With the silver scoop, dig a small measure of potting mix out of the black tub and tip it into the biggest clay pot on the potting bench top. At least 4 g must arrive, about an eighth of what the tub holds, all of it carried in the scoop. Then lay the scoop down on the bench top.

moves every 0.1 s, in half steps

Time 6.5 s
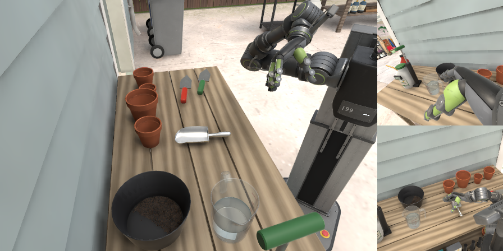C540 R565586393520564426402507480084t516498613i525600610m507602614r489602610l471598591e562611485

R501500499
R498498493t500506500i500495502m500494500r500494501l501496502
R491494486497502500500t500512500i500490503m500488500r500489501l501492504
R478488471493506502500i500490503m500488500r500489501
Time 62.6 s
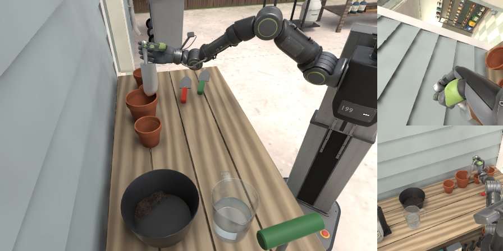C540 R450595480424462447437523574009t515536612i523563613m506559613r489557609l472561599e563571463

R462440459527490473500e504484457
R466444458529490475500e503488470
R474454454530488479500
R483464454530486482500
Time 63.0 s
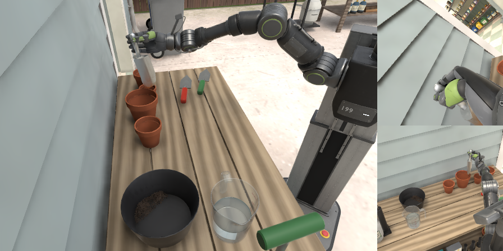C540 R443585471425487436434518573009t514536612i523563613m506560613r488557610l472561599e565567456

R494474454532486483500e507490504
R499480450532486486500t508528487m500498499
R502482448532486486500
R503484446533484484500
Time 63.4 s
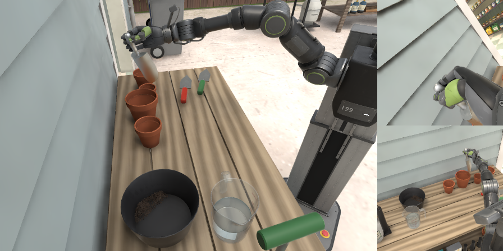C540 R442582461431510428429509570009t515536612i523563613m506559613r488557610l472561599e566565455

R503486446535484486500
R505486447535484486500
R510486444533484487500
R520486443533484487500
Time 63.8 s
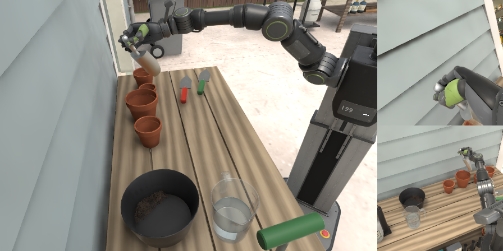C540 R443580450441534426422501562009t515536612i523563613m506559613r488557610l472561599e566565448

R533488443535484491500
R543492444537482493500
R549504447535482494500t508528487i500483495l499500500
R550514448535482494500e531482458
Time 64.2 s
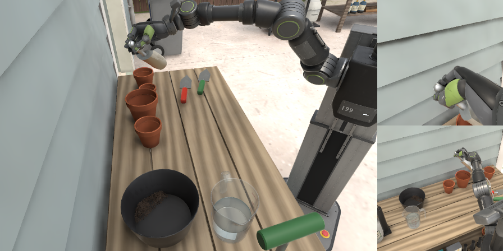C540 R452581439452555431415490551009t516536612i524563613m506559613r488557610l471561599e571561440

R552524450535482494500
R553532451537482493500
R553538454535482494500
R553544457537482496500
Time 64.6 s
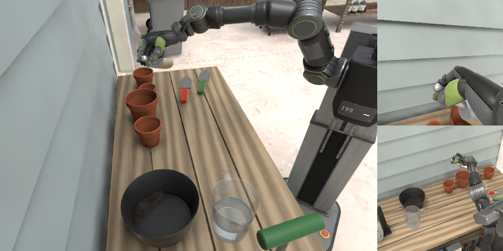C540 R463589429462572442409482537009t516536613i526563613m506559613r488557610l471562599e578557432

R554552460537482496500
R552556461537482493500
R554562462537482493500e527502462
R552570464537482493500e527504462
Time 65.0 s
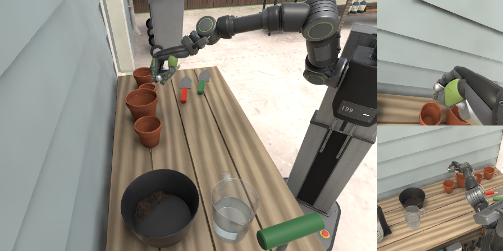C540 R473602422472587459404478520009t517536613i526563613m506559613r488557610l471562599e585556425

R552576467535482494500e526506466
R553578470535482494500t506528487i498484495m500499500l501499500
R553586472537482496500
R551590474537484496500
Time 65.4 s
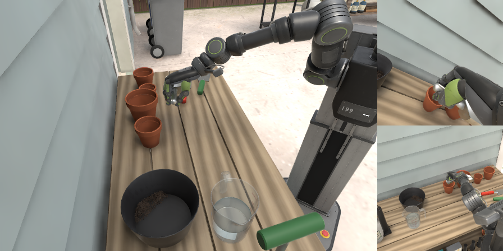C540 R484619416478595479402478502010t517536613i527563613m506560614r488558610l472562600e591557419

R549594477535484494500i497485495l501497500e507512474
R546598480534484493500e501514479
R540592483530486495500e494512486
R535582486524488495500e492516482
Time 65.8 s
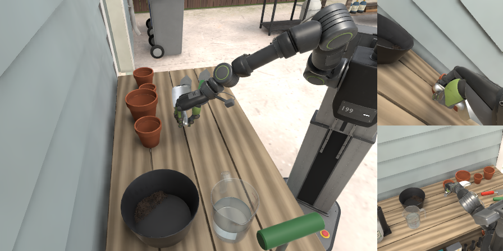C540 R492639412483599498402483488010t517535613i526563613m506559613r488558610l472561599e591559415

R527558492517492496500e494518480
R517536494511494500500e496514483
R510516498
hold
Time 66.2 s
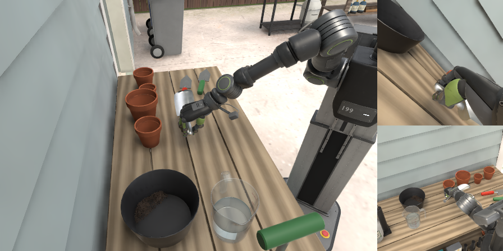C540 R495646412484599505402485484010t517535613i526563613m506559613r488558610l472561599e590562412

hold
hold
hold
R503504500497500500500
R503514500493500499500t505529486i497484495m500500499r501499500l501498500
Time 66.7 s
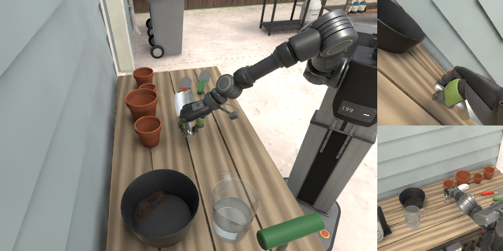C540 R495647412484599504402485484010t517535613i526563613m506559613r488558610l472561599e590562411

R503528500484500499500
R504540498477500501500
R504550498472500501500
R504554501472500501500
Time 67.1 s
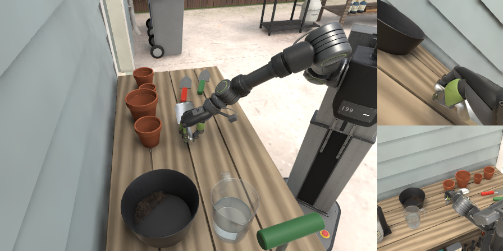C540 R495655411485598489402483486010t517535613i526563613m506560613r489558610l473561599e587569407

R503548503476500500500
R503538503483500501500
R503526500490500502500
R504516498
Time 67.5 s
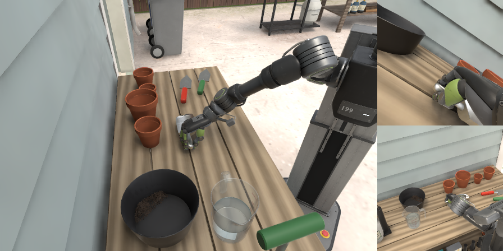C540 R495664411485596476402481488010t517535613i526563613m506560613r489558610l473561599e581576405

R503508497
R503504500
hold
hold
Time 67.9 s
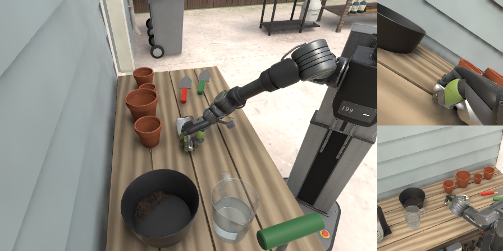C540 R495665411484596476403481488010t517535613i526563613m506560613r489558610l473560599e580577405

R503498500
Rm500500501r500498499l500498500
hold
R503498500500500500500t503516495i498492498r500499500l500499500
Rt500501500i500501500m500500499r500501500l500501500
Rt500499500m500501499r500501500
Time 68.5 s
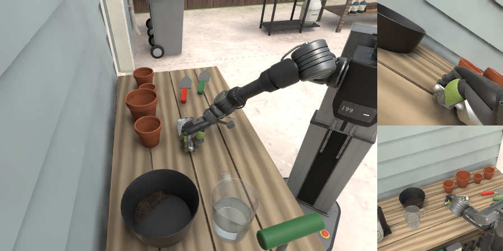C540 R495666411485596475402481488013t516533614i526564613m506560613r489559610l472560599e580577405

Rt500499499i501502500m500502499r500502500l500502500
Rt500500499i500502500m500503500r500503500l500503500
Rt500499499i500504500m500503500r500503500l500505500
Rt500494500i500513501m500510501r500511501l500512500
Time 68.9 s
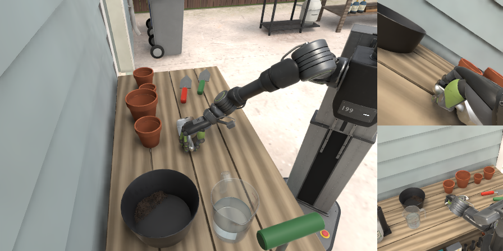C540 R495665411485596476402481488017t516530613i526563613m506563613r489561610l473561599e580577405

Rt500487500i501521501m500515501r500517501l500516499
Rt500483500i499523500m500519501r500516501l499519498
Rt500484500i499518499m500517501r500518500l499518497
Rt500491500i499509499m500512500r499514500
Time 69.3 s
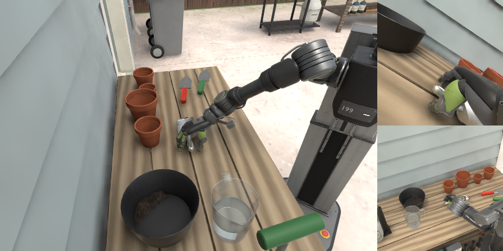C540 R495665411485596476402481488056t516513613i525587613m506584614r489582612l473580598e580577405

Rl499509498
Rl499505498
hold
Ri500499500
Rt500501500
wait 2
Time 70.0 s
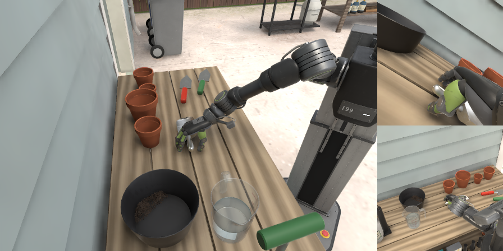C540 R495665411485596476402481488060t516512613i525587613m506588614r488589611l472585596e580577405

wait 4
R503496500
R503492500e498492509
R501484501
R503474503
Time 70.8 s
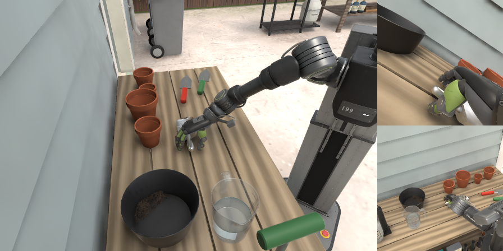C540 R495664411485596476402481488060t516512613i525587613m506588614r488589611l472585596e580576406

R506458505
R510442507
R516426509
R522414512
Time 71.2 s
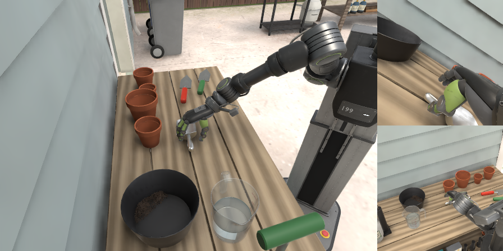C540 R497651412484596476402481488060t516512613i525587613m506588614r488589611l472585596e585568409

R525414515
R523420513
R519434509
R513454507
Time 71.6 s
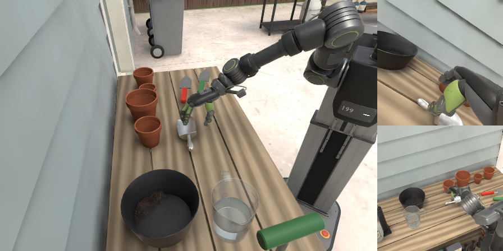C540 R501636415484596476403481488060t516512613i525587613m506588614r488589611l472585596e595557415

R507476504
R504490501
hold
hold
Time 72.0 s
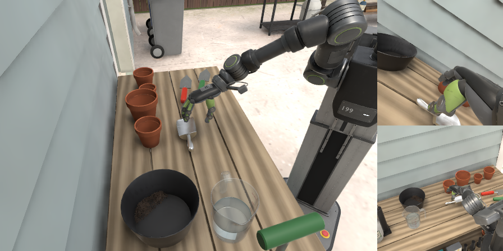C540 R502634415485596476402481488060t516512613i525587613m506588614r488589611l472585596e597556416

hold
hold
hold
hold
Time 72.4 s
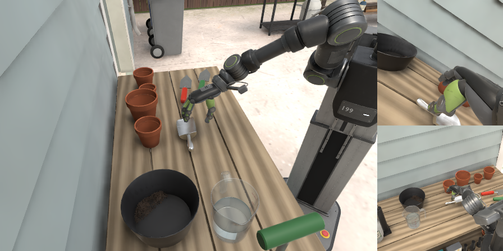C540 R502634415485596476402481488060t516512613i525587613m506588614r488589611l472585596e597556416

hold
hold
hold
hold
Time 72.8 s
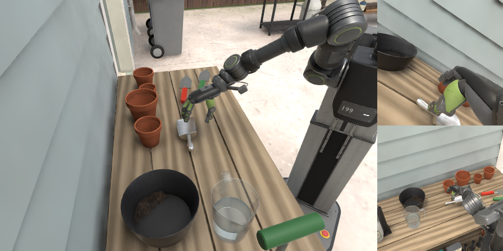C540 R502634415485596476402481488060t516512613i525587613m506588614r488589611l472585596e597556416

done
